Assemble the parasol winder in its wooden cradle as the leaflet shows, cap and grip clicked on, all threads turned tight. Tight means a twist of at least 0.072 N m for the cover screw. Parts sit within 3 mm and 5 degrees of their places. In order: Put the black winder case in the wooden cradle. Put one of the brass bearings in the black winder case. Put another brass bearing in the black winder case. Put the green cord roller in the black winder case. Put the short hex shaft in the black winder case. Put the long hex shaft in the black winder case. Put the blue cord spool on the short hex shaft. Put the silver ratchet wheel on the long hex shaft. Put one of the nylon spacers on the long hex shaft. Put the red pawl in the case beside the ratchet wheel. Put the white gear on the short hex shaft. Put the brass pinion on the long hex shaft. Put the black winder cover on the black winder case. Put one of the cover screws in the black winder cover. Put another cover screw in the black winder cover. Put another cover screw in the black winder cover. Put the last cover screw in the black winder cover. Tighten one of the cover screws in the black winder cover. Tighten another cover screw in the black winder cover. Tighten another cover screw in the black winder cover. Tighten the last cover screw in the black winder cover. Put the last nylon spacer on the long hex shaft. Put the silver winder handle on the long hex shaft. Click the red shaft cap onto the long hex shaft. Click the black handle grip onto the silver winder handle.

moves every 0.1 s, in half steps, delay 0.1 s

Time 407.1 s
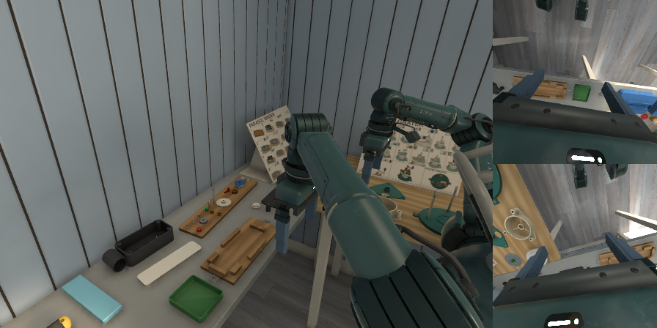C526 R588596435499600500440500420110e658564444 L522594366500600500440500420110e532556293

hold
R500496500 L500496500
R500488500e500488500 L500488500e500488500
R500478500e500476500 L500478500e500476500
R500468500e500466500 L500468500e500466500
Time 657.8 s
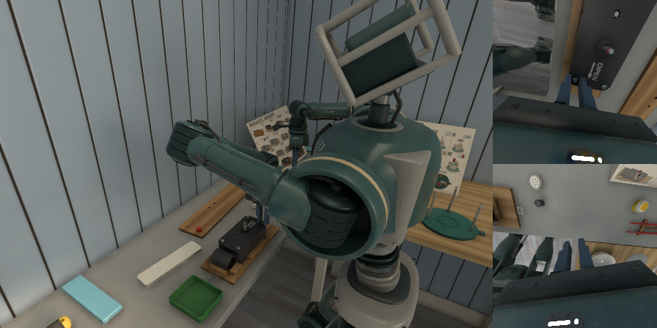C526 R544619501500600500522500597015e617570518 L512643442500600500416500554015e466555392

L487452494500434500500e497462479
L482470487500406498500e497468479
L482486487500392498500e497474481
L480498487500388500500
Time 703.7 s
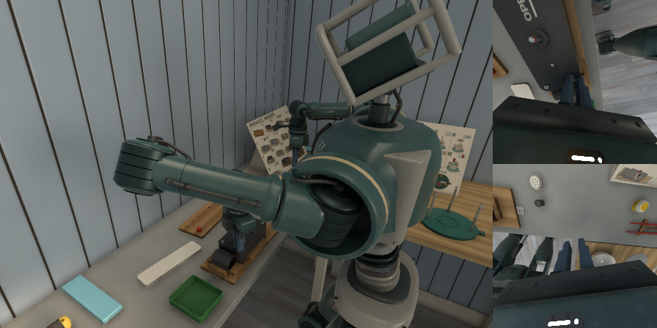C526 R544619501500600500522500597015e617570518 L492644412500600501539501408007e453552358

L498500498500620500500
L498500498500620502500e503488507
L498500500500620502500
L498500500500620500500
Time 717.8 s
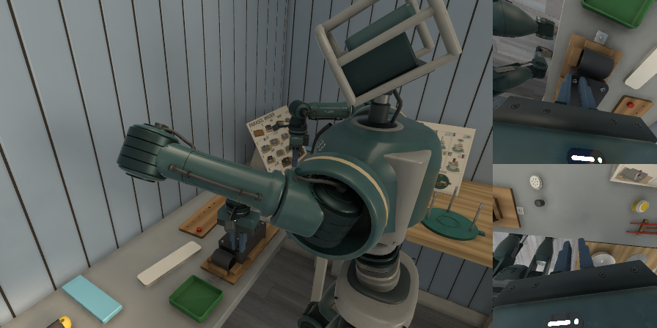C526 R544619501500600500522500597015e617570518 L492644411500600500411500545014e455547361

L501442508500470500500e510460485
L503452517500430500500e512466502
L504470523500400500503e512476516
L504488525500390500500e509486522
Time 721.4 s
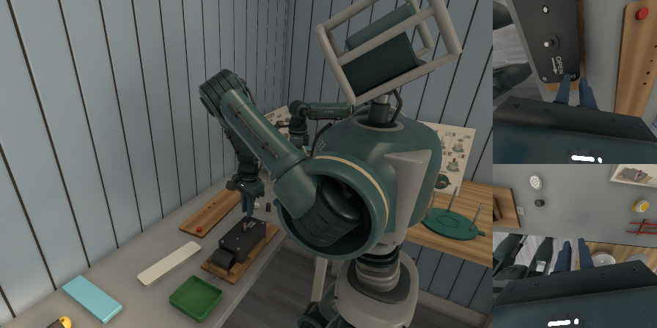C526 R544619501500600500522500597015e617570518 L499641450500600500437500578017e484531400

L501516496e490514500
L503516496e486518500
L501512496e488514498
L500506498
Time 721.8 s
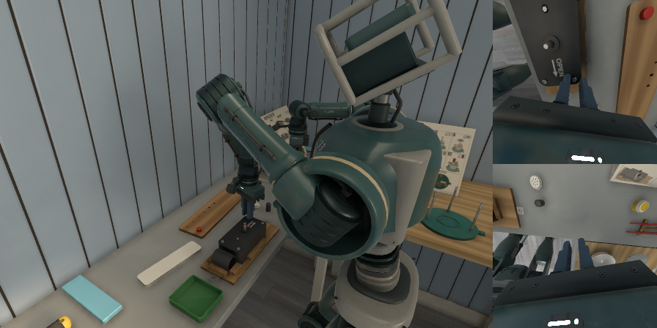C526 R544619501500600500522500597015e617570518 L499643450500600500437500578017e482533401

L502502500500500500483
hold
L500500500
hold
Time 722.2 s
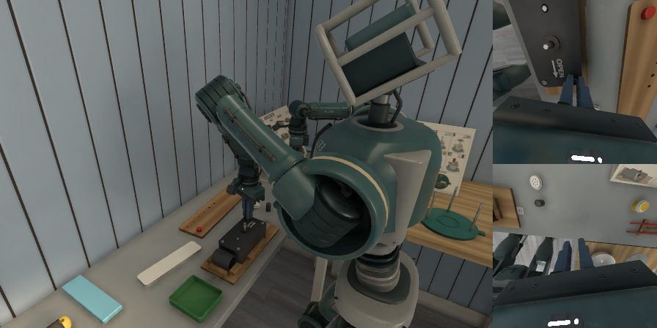C526 R544619501500600500522500597015e617570518 L499644449500600500437500578008e482534401

L500500500500506500500
L500502498500546500500e476518488
L500502498498590500500e457536479
L498502498498610500500
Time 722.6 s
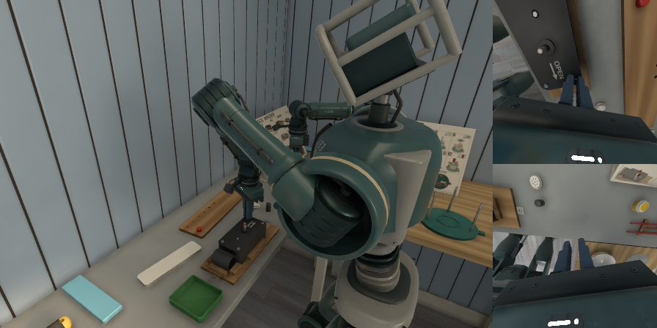C526 R544619501500600500522500597015e617570518 L499644450499600500457499590007e480536400

L500502498498614500500
L500502498498616500500
L500502498498616500500
L500502498498616500500
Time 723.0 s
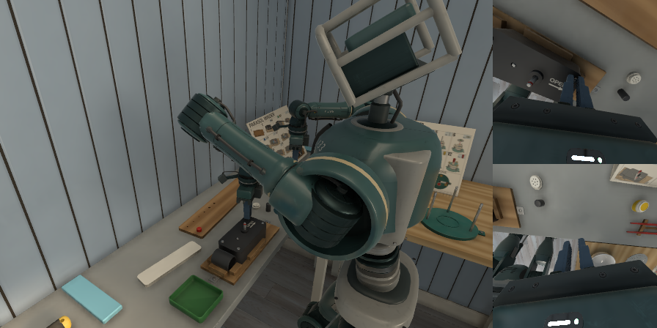C526 R544619501500600500522500597015e617570518 L499644450500600500539500592007e473543396

L500502498500614500500
L500502498500614500500
L500502498498614500500
L501502496498614500500e491516494
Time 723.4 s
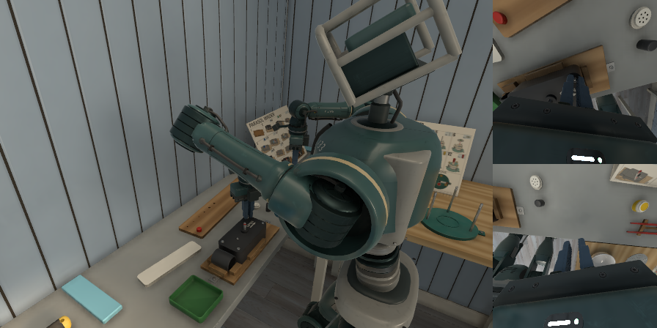C526 R544619501500600500522500597015e617570518 L499644450499600501595500532007e469548394

L501502496498616500500
L499502496498616500500
L499502496498614500500
L498502498498614500500
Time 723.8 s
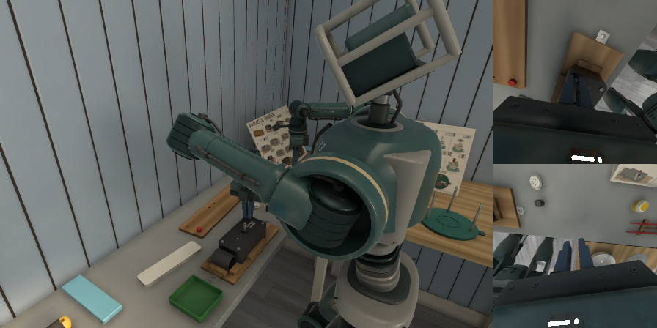C526 R544619501500600500522500597015e617570518 L499644450500600501587500450007e467551393

L498502498498616500500e496508497
L498502498498614500500
L500502498498614502500
L500502498498614500500
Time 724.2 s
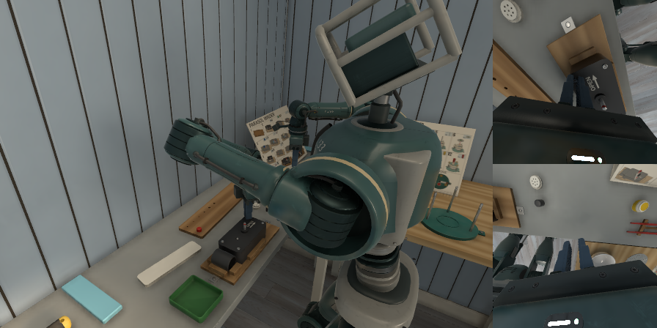C526 R544619501500600500522500597015e617571518 L499644450500600500520500402007e466554392

L500502498498614500500
L500502498500616500500
L500502498500614500500e496508497
L500502498498614500500
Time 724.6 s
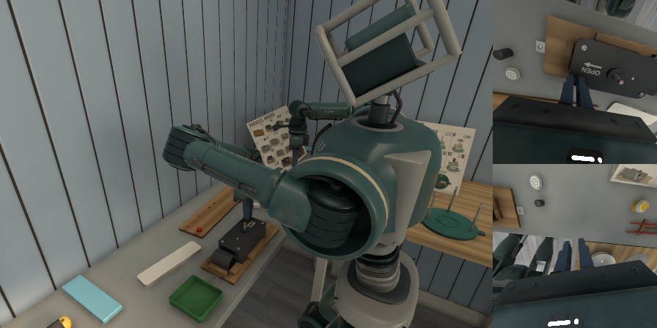C526 R544619501500600500522500597015e617571518 L499644450500600501439500421007e464557391

L500502498498614500500
L500502498498614500500
L500502498498608500500e500502500
L500502498498568500500
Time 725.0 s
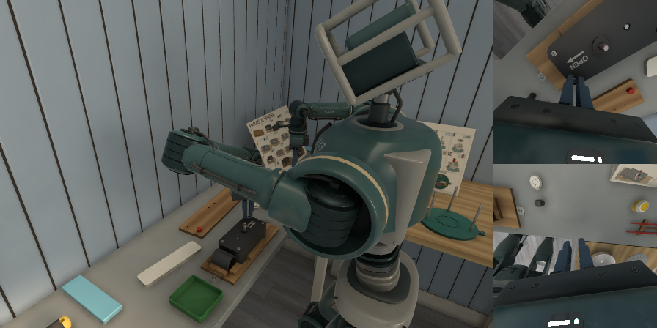C526 R544619501500600500522500597015e617570518 L499644450500600500400500492007e463559390

hold
L500502498500504500500
hold
hold
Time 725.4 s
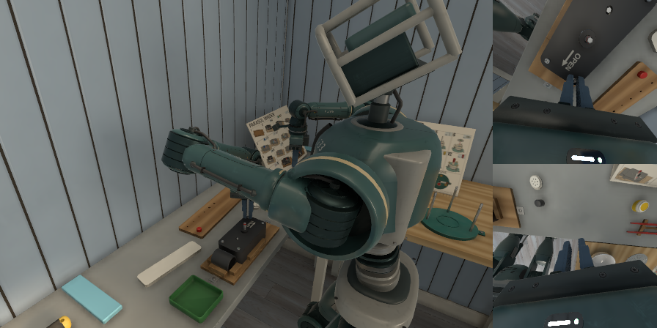C526 R544619501500600500522500597015e617570518 L499644450500600500401500513007e464559390

hold
L500500498498498500510
L500500498498498500507
hold
hold
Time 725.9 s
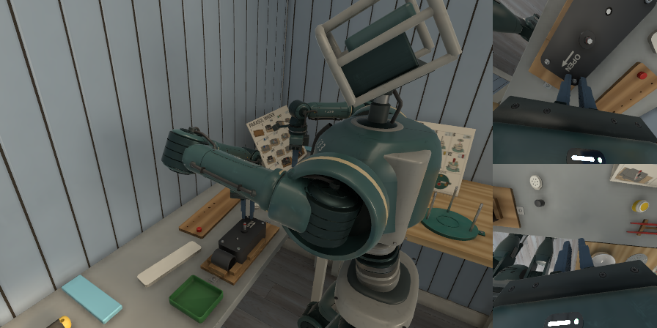C526 R544619501500600500522500597015e617570518 L499644449500600500401500513014e464559390

L500498500500492500500
L500498500502452500500
L500500500502410500500
L500500500500390500500
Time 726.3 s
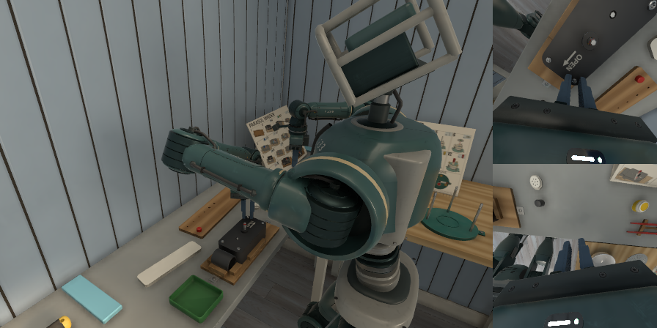C526 R544619501500600500522500597015e617570518 L499644449500600500400500498014e464558390

L502500502500386500500
L500500502500384500500e505488505
L500500500500384500500
L500500500500384500500
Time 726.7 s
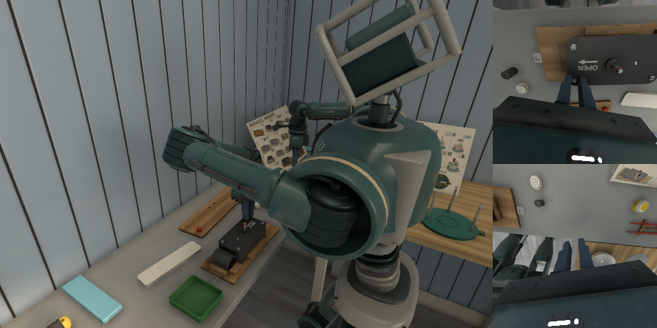C526 R544619501500600500522500597015e617570518 L499644450500600500434500425014e464557391

L500500500502384500500
L500500500502384500500e505488505
L500500500500384500500
L500500500500386500500
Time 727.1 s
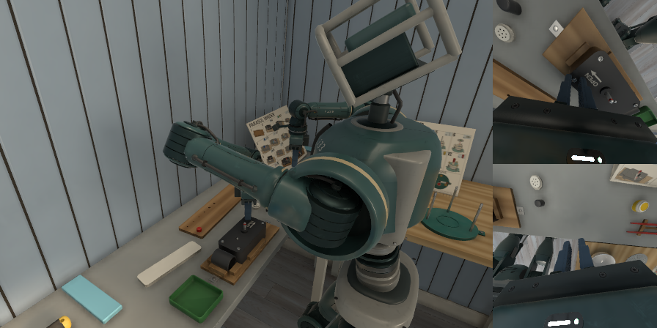C526 R544619501500600500522500597015e617570518 L499644449500600500514500401014e465555391

L500500500500384500500e509484508
L500500500500384500500
L500500500502384500500
L500500500502384500500
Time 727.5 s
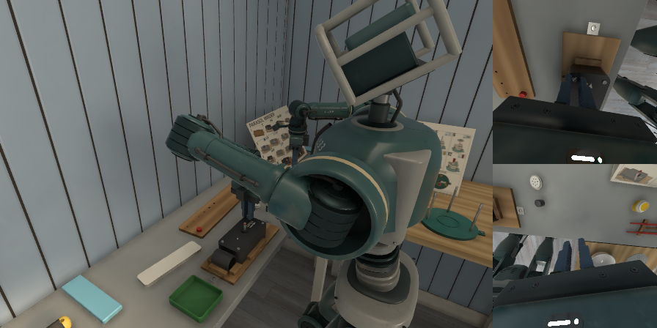C526 R544619501500600500522500597015e617570518 L499644449500600500584500445014e467552393

L500500500500384500500e511482508
L500500500500384500500
L500500500500386500500
L498500500500384500500
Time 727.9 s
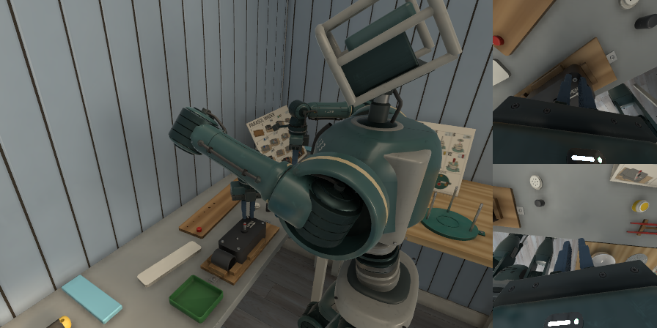C526 R544619501500600500522500597015e617570518 L499644450500600500596500527014e469548394

L498500502500386500500e517474509
L500500500500386500500
L502500500500384500500
L502500500500384500500
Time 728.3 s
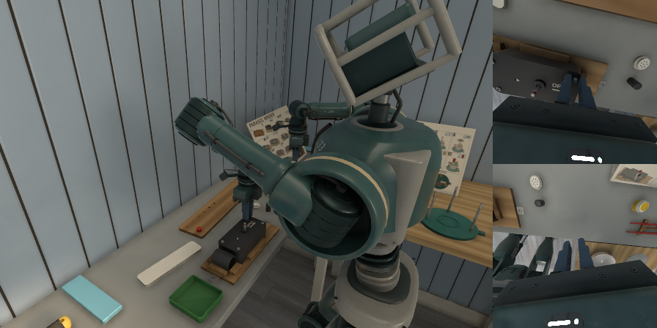C526 R544619501500600500522500597015e617570518 L499644449500600500543500590014e472544396

L498500500500384500500
L500500500502386500500
L500500500500392500486
L500500500500432500500
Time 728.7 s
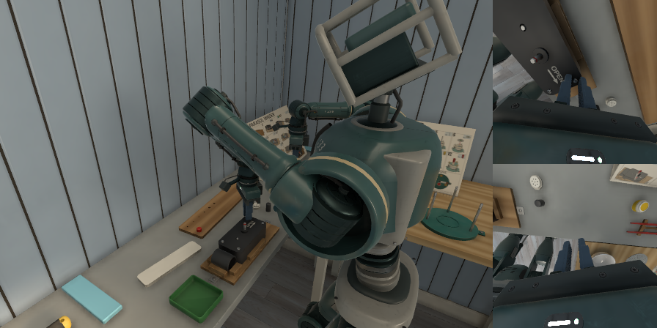C526 R544619501500600500522500597015e617570518 L499644449500600500459500591014e476539398

hold
L500500500
L500500500500508500500
L500500500500550500500
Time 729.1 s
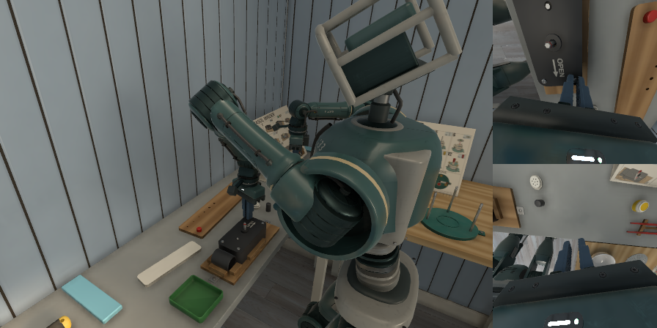C526 R544619501500600500522500597015e617570518 L499644449500600500434500575007e479537399

L500500500500594500500
L500500500498616500500
L500500498498620500500
L500500498500620500500
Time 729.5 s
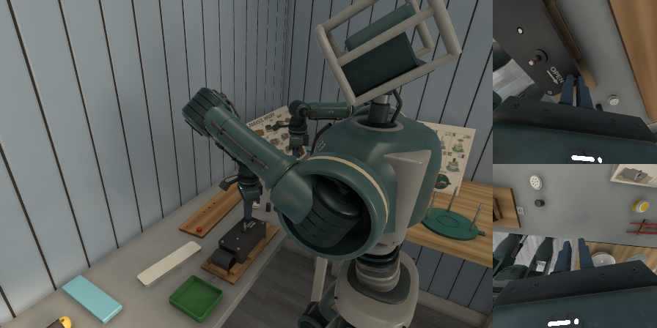C526 R544619501500600500522500597015e617570518 L499644450500600500486500599007e475541397

L500500498500622500500
L500500498500620500500
L500502498498620500500
L500502498498620500500e489514492
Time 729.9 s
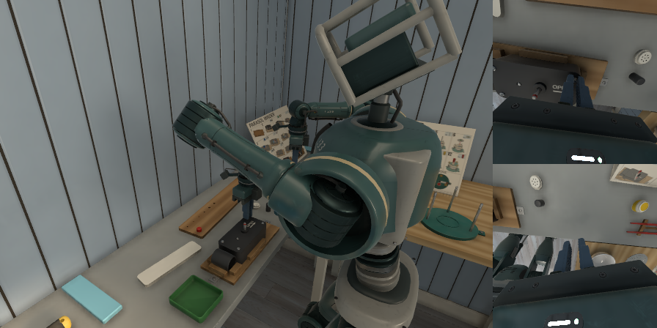C526 R544619501500600500522500597015e617570518 L499644450500600500568500573007e470546395

L500502498498620500500
L500502498500620500500
L500502498500620500500
L500502498498622500500
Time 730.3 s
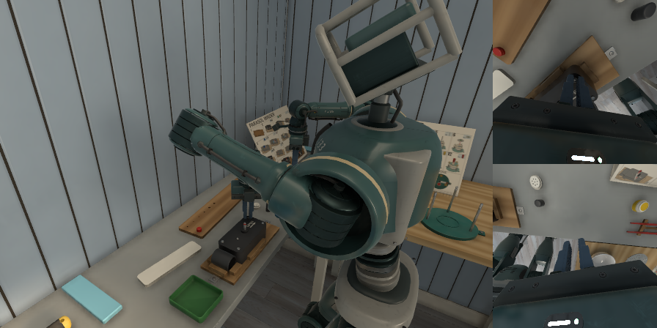C526 R544619501500600500522500597015e617570518 L499644450500600500600500494007e468550393

L500502498498622500500
L498502498498620500500e494514497
L498502498500622500500
L498502498498622500500
